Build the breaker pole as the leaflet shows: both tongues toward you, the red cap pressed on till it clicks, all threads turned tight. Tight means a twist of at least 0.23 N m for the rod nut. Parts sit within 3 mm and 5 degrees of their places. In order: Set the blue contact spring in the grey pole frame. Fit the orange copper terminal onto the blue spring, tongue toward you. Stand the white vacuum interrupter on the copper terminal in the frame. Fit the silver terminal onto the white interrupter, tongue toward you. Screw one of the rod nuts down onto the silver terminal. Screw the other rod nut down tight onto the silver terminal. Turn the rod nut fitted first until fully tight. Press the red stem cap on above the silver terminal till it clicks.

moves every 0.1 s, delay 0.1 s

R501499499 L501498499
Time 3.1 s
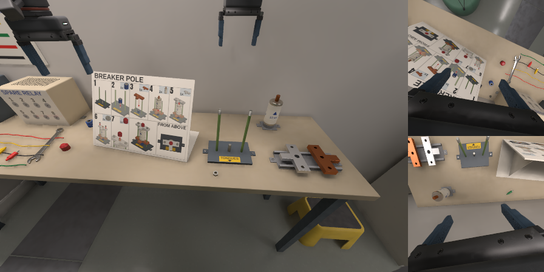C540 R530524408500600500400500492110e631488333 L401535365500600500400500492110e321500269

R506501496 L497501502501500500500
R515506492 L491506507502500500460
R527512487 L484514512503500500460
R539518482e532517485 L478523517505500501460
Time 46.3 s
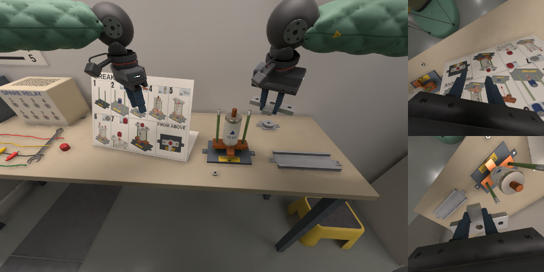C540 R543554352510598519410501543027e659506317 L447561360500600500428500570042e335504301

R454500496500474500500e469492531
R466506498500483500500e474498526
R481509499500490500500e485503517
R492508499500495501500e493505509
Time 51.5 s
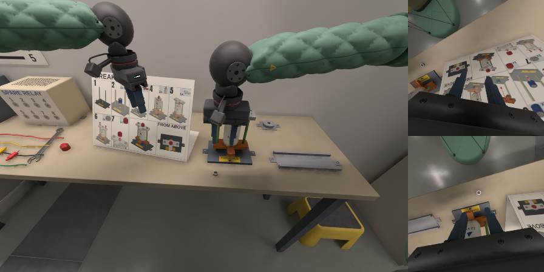C540 R512582334501600500401501512039e635513343 L447561360500600500428500570042e336504301

R495550495e489528517
R498541497
R499527498
R500514499
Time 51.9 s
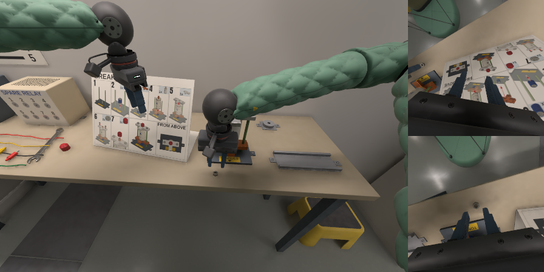C540 R510602332501600500401501512031e631523348 L447561360500600500428500570042e335504301

R501505499
hold
hold
R500505500
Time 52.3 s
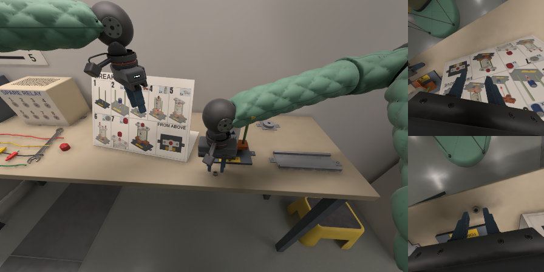C540 R510605332500600500401500512031e631524349 L447561360500600500428500570042e335504301

R501512500500499501500
R501513500
R501510499
hold
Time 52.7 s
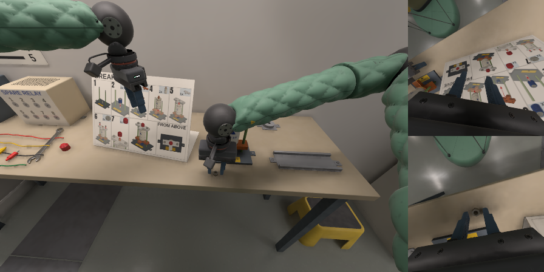C540 R510610333500600500401500511031e631528350 L447561360500600500428500570042e335504301

hold
R500499499
R500499499500500500469
hold
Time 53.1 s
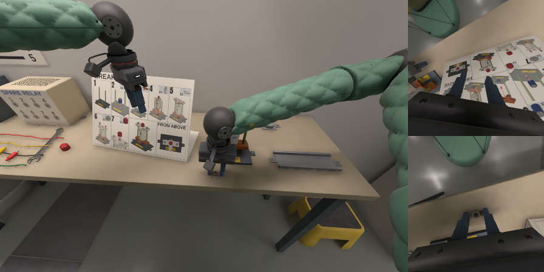C540 R510611332500600500401500511031e631528350 L447561360500600500428500570042e335504301

hold
hold
hold
hold
R501495499e501497499
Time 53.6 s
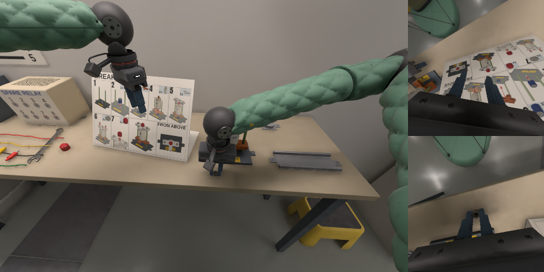C540 R510611332500600500401500511016e631528350 L447561360500600500428500570042e335504301

R501487499e501491497
R500482499e502491497
R500481500
R501485500
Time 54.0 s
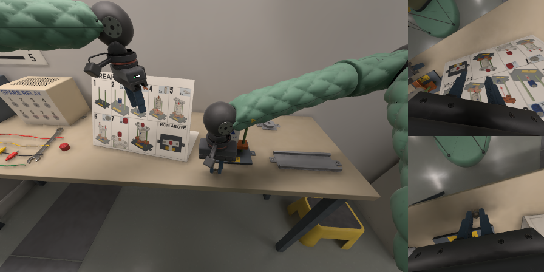C540 R510605332500600500401500511016e632524348 L447561360500600500428500570042e335504301

R501492499
hold
hold
hold
R500489499500499500500
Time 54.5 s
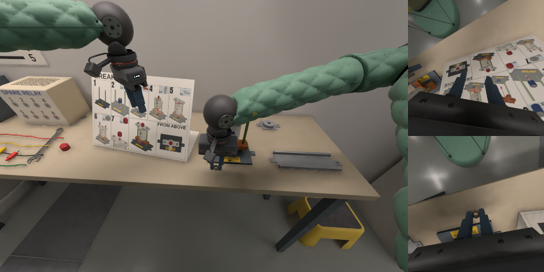C540 R510602333500600500401500511016e632523348 L447561360500600500428500570042e335504301

R500478499500496500500
R501464499500487500500
R501453500500478500500e505481491
R501446504500471500500e505480490
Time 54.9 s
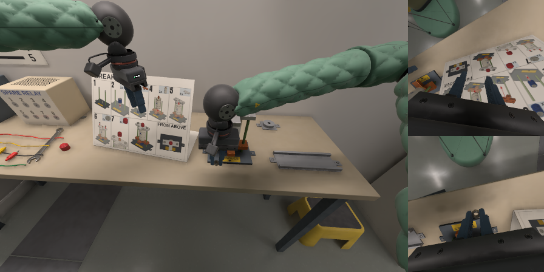C540 R510591332500600500400500497016e634516345 L447561360500600500428500570042e335504301

R502444509500465500500e506485490
R504448519500462500500e507494492
R505451529500462500500e506499495
R505460538500465499500e503503500
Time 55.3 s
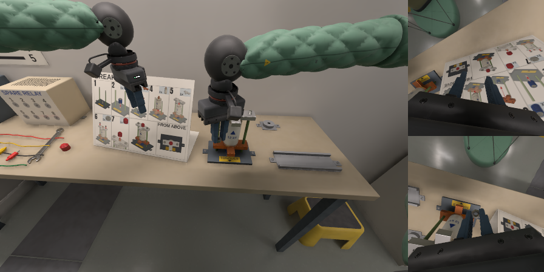C540 R511568339499600500415499447016e637511341 L447561360500600500428500570042e336504301

R504468543501469499500e499506504
R503481538501479500500e497508505
R502491530501489500500
R502500518501495500500
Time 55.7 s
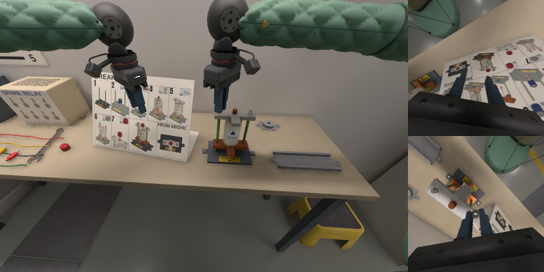C540 R512557356500600500442500419016e637513341 L447561360500600500428500570042e335504301

R501504508
R500505502500500500500
R500503500
hold
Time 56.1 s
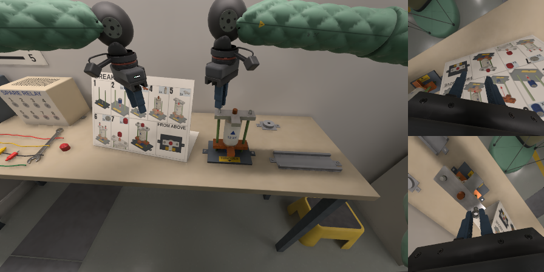C540 R513558360500600500444500417016e637515342 L447561360500600500428500570042e335504301

hold
hold
R500500498
R500502498
R501503499
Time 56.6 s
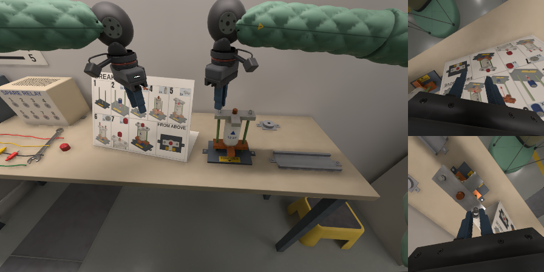C540 R512559359500600500444500417016e637515342 L447561360500600500428500570042e335504301

R501503499
R501503499
R500503499
R500503499
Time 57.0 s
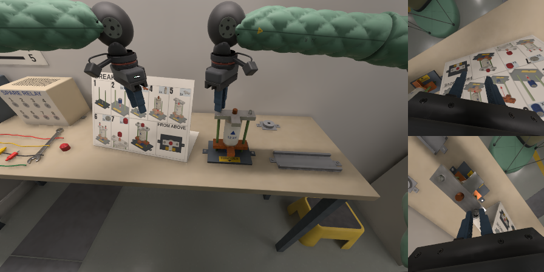C540 R513561360500600500444500417016e637516342 L447561360500600500428500570042e335504301

R501503499
R501502499
hold
hold
R500500499500519500500e498496500
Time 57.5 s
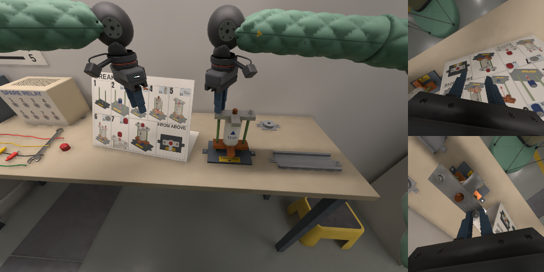C540 R513562360500600500444500417016e637517343 L447561360500600500428500570042e335504301

R500499499500538500500
R500499499500549500500e499489497
R501499499500553500500
R501499499500554500500e498487496
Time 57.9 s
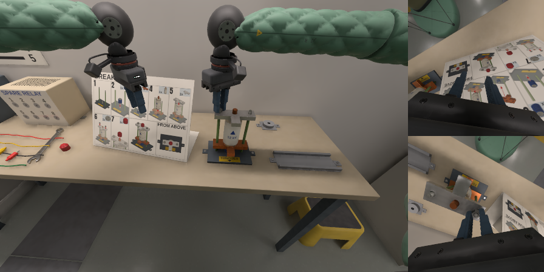C540 R513562360500600500408500461016e637511340 L447561360500600500428500570042e335504301

R501499499500556500500
R500499499500555500500e497485496
R500499499500555500500
R500499499500556500500e497485495
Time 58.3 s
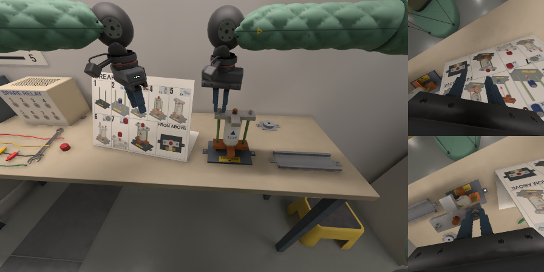C540 R513562360500600500409500542016e636504338 L447561360500600500428500570042e335504301

R501499499500556500500
R501499499500556500500e496484494
R501499498500556500500
R501499498500555500500e495484495
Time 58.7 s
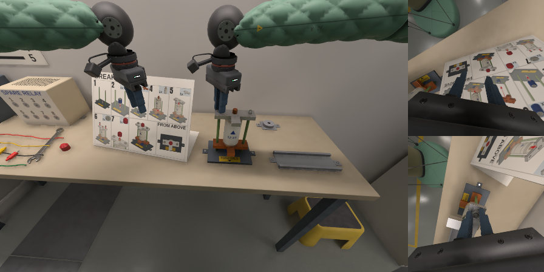C540 R513562360500600500472500596016e636496334 L447561360500600500428500570042e335504301

R501499498500555500500
R501499498500555500500e493483494
R500499498500555500500
R500499498500555500500e491481493
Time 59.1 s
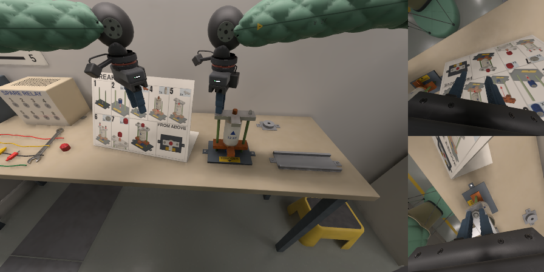C540 R513562360500600500553500585016e634487330 L447561360500600500428500570042e335504301

R500499498500555500500
R501499498500555500500e490481493
R501499498500555500500
R500499498500555500500e487478492
